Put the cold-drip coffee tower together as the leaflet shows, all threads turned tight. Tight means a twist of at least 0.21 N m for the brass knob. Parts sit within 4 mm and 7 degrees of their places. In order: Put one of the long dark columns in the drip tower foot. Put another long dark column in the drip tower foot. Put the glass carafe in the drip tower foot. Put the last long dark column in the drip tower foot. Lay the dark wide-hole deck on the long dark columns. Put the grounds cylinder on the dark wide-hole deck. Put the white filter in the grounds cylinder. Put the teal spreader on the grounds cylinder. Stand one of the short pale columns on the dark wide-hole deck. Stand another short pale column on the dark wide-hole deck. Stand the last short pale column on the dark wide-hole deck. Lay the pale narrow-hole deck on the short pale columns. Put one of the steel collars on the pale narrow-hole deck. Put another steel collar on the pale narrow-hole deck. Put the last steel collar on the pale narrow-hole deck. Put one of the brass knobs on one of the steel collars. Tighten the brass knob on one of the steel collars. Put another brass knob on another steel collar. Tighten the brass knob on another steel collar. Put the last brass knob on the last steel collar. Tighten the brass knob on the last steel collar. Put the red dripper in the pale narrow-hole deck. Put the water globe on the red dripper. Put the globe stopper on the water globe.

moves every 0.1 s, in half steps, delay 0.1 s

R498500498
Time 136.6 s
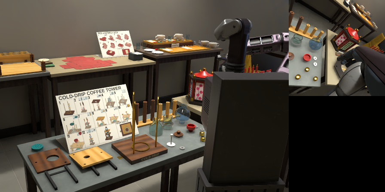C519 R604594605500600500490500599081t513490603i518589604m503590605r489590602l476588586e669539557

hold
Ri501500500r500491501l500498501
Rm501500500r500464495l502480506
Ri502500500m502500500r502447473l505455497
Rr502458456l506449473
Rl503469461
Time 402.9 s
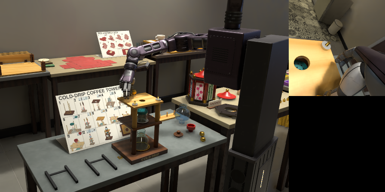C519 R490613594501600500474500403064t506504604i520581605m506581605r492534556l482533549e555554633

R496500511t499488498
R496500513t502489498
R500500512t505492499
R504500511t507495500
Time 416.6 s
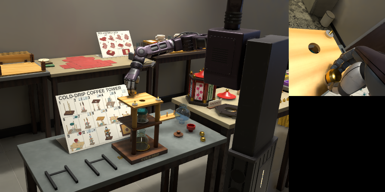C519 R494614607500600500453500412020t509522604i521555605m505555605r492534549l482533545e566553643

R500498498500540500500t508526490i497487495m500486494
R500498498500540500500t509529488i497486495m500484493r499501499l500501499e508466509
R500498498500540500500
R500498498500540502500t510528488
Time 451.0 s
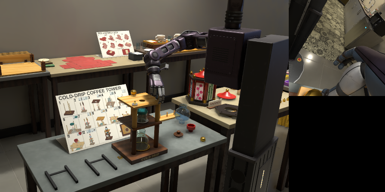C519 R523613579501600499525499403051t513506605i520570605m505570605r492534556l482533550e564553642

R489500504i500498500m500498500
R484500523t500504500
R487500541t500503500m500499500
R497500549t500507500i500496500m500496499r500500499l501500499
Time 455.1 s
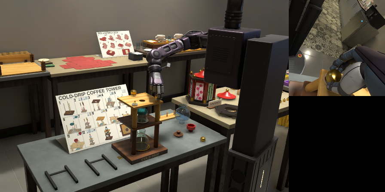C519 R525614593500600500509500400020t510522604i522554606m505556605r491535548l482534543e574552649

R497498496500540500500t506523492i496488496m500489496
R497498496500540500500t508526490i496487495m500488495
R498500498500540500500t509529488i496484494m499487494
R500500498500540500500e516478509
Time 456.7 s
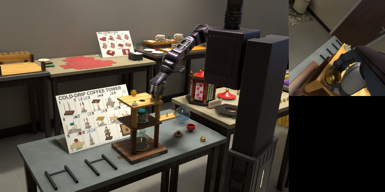C519 R524614593499600500422499438019t506523604i521554605m505555604r491536547l482535543e583546654

R502498498500516498500
R501498496500516500500t520529487
R501498496500514500500
R501498496500514500500
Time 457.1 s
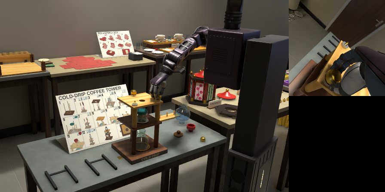C519 R524614593500600500417500444019t506523604i521554605m505555604r491536547l482535543e584548655

R501498496500500500500
hold
hold
hold
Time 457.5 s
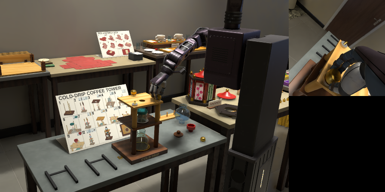C519 R524614593499600500416499445019t507523604i521554605m504554604r491536547l482535543e584549655

hold
Rt516526490i496484494m500491496
R501500496502504500500t508511498i498493498m500496499
Rt500499500i500501500m500501500
Rt501497500i501503500m500503500
Rt502496500i500505500m500504500
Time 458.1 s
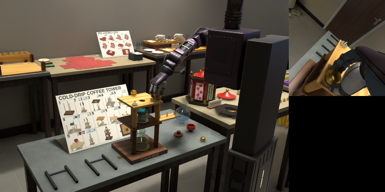C519 R524614592499600500416500446023t506520604i521556605m505556604r491536547l482535543e584549655

Rt504487500i500514500m500515500r500500502l500498502
Rt506484500i499514500m500515501r500499503l500499502
Rt504490500m500509500r500498506l501498505
Rt502497500l500500503
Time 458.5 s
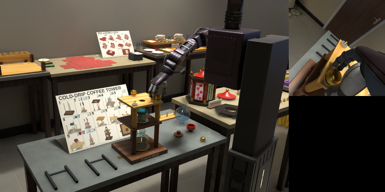C519 R525614592499600500416500446051t512506604i520570605m505571605r491534550l482534545e584549655

Rt501501500m501500500r500500503l500500502
R502484498t501500500m501501500r500500502l500500501
R502458498r500500502l500500501
R511438502500496500500l500500501
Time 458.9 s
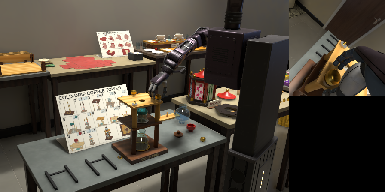C519 R525612593499600500416500447052t513507604i520571605m505571605r491534554l482533548e584548655

R528436511500492500500l500500501
R553456523500484500500r500500501
R577490535500476498500l501500501e583470520
R593526540500470498500e595490519
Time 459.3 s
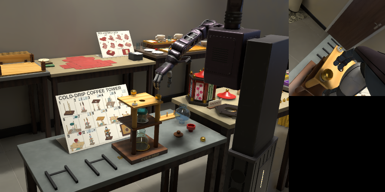C519 R534602597499600500422500438052t513507604i520571605m506572605r491534555l482533549e596538658

R597554543500468498500e599508517
R597572541500470500500l500499501e599532510
R591582541500472500500
R590588539500472498500e595562495
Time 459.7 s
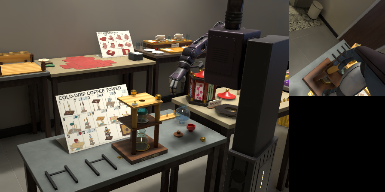C519 R552613605499600500434499425052t513507604i520571605m506572605r492534556l482533550e611540660

R584590538502472498500e588564490
R584594536502472500500e572556485
R580596536502472500500
R575598535502474500500
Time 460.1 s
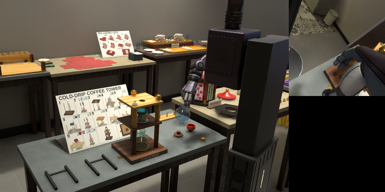C519 R571634614500600499452499413052t513507604i520571605m506572605r492534556l482532550e631554658

R573602534502476500500
R568604530500478500500
R567608531500478500500
R555604525502480500500
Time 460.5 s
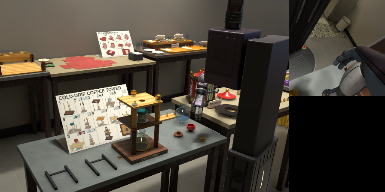C519 R586655621500600499466499406052t513507604i520571605m506572605r492534556l482532550e634563655

R542596519502484500500
R526580511502490500500e480546489
R513562506e482540489
R502538502e486524492
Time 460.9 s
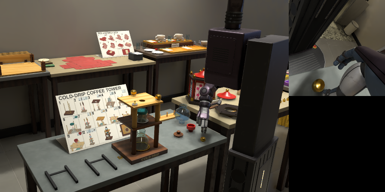C519 R592672624501600499473499404052t513507604i520571605m506572605r492534556l482532550e630573653

hold
hold
hold
R500500498
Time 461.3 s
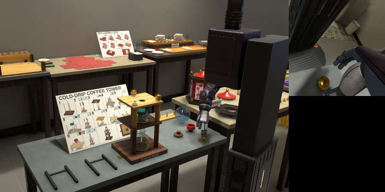C519 R592674624500600500473500404052t513507604i520571605m506572605r492534556l482532550e629574653

R498504498t500506500i500495500m500495500
R496524501
R494546503t500506500i500495500m500495500
R496554501t500505500i500495500m500495500
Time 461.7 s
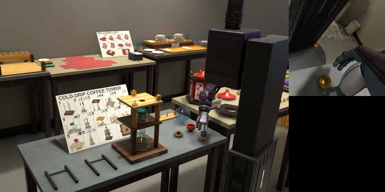C519 R592678624500600500473500404043t513511604i520567605m506567605r492534556l482532550e628576652

R500546498i500495500m500495500
R500526498t500504500i500495500m500495500
R500510498t500503500i500494500m500495500
Rt500503500i500494500m500496500
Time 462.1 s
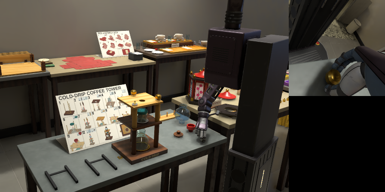C519 R592685624501600500473500404033t513516604i520561605m506561605r492534556l482532550e626583649

Rt500504500i500494500m500496500
Ri500494500m500496500
Rt500504500i500499499m500496500
Rt500499500i499500499m500496500
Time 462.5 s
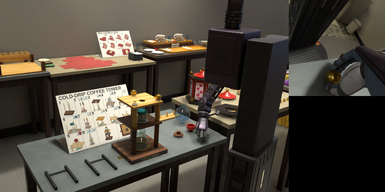C519 R592685624500600500473500404025t513518604i521555606m506556605r492534556l482532550e626583649

Rt500501500i499497500m499500500
Rt500506499i499494499m500498499r500500499l501500499
Rt500512498i499493499m500497499r500500497l501500498
Rm500496498
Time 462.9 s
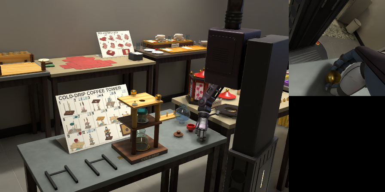C519 R592685624500600500473500404023t512519604i520554605m505555605r492534555l482532549e626583649

Rt501512498i499494499l501500498
Ri499493498m500495498r500500498l501500498
Rr500500498
Rr500500498l500500498
R500500500
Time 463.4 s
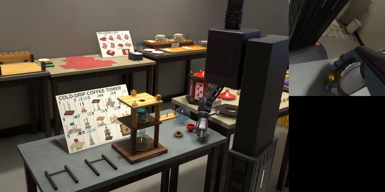C519 R592685624500600500473500404022t512519605i520554606m505555605r492534552l483533547e626583649

Rr500500498l500500498
R500500500
hold
Rr500501498l500501499
hold
R498484500
R498456498e510460521
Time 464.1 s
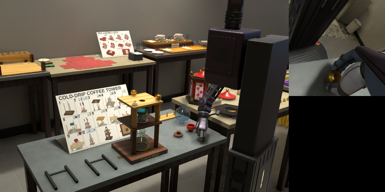C519 R592685625501600500473500404022t512519605i520554606m505555605r492534548l482533544e626583649

R495418497
R491386494500498500500
R481370487
R470364481500496500500e530416519
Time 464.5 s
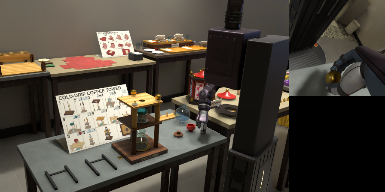C519 R591668624500600500474500404022t512519605i520554606m505555605r492534548l482534544e632567655

R459366475498496500500e519430513
R448372471498494500500e506446509
R439378466500492498500e488456510
R430384462500492498500e466460514
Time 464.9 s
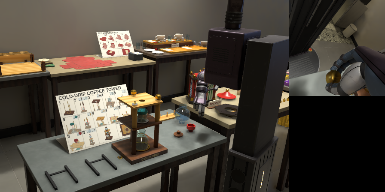C519 R582641619500600500477500403022t512519605i520554606m505555605r492534548l482534544e633555657

R421392455500492500500
R414400451498492500500
R407408448498490500500
R401414445500490500500
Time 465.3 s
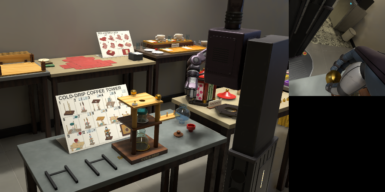C519 R566619611500600500482500402022t512519605i520554606m505555605r492534548l482534544e619548660

R396422442500488500500
R394430440500488500500e376462486
R389438437498488500500e369462473
R387446437500488502500
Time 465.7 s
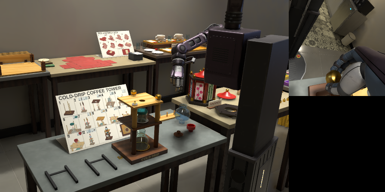C519 R548605601500600500490500401022t512519605i520554606m505555605r492534548l482534544e599543659

R385454435500488502500
R384464433500488502500t502512497i500494499m499496499r500501499l500501499
R380472432498488500500e383500426
R380486432498488502500e389504414
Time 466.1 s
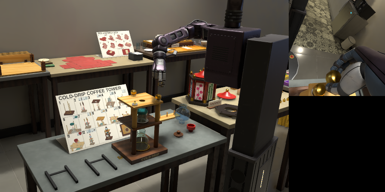C519 R521595586500600500500500400022t513520605i521554606m505555605r492535548l482534543e567539645

R389504437500488502500
R405524446500490502500
R434538463500494502500
R467546484
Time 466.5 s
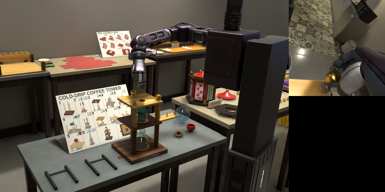C519 R500597574501600499508499400022t513520604i521554606m504556605r492535547l482535543e551545628

R491538497t500510498i498494498r499501499l500501500
R500522500
R502506500
hold
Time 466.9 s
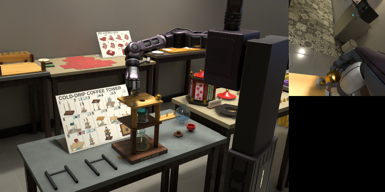C519 R497603573500600500508500400022t513520604i520554606m504556605r491536547l482535543e549548627

hold
hold
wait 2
R504498499
hold
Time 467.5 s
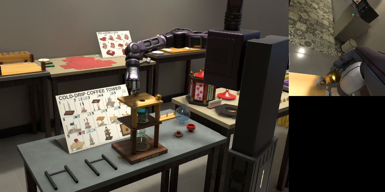C519 R497603573500600500508500400022t512520604i520554606m504556605r491536547l482535543e550548627

hold
hold
hold
R499504496
R499508496
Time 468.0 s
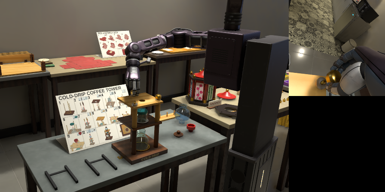C519 R497603573500600500508500400022t512520604i520554606m504556605r491536547l482535543e550548627

R501510496
R502510498e500500498
R501510496e497502496
R501510496e497502496
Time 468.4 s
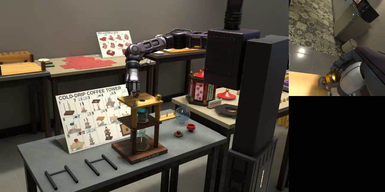C519 R497606573500600500508500400022t512520604i520554606m504556605r491536547l482535543e549549627

R501512496
R500508498
R502510498
R502508498
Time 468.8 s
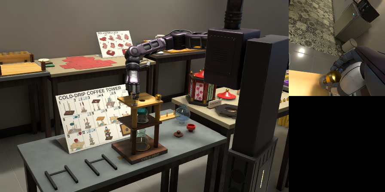C519 R497608573500600500508500400022t512520604i520554606m504556605r491536547l482535543e549550626

R502508498
R502508498
R502508498
R502508498
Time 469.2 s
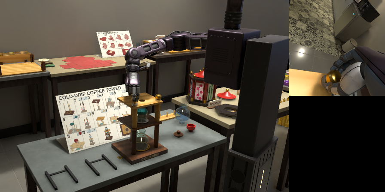C519 R497610573500600500508500400022t512520604i520554606m504556605r491536547l482535543e549551626

R502508498
R502510498
R500510498e502520498
R500510498
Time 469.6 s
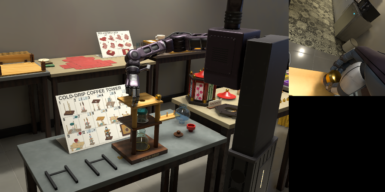C519 R497612573500600500508500400022t513520605i520553606m504555605r491536547l482535543e549554626

hold
R500498498
R500498498
hold
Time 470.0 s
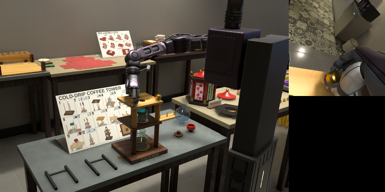C519 R497612573500600500508500400022t513520605i520553606m504555605r491536547l482535543e550555626

hold
Rt499511497m501496498
hold
R500500498500504500500
R500500498500526500500
R500500498502548502500
